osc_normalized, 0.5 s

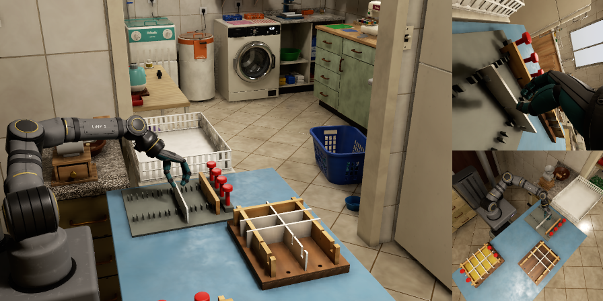R 448 308 80, 3 -35 -94, 100 0 4, 15, tips 13 25 105, 20 53 105, 6 53 105. Base. Camera 190 -1015 752, 28 88 -39, 95 -31 -2

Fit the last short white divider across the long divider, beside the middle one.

[-0.002, -0.001, -0.118, 0.000, 0.000, 0.000, 0.61, 0.000, 0.000, 0.000, 0.000, 0.000, 0.000, 0.000, 0.000, 0.000, 0.000, 0.000, 0.000]
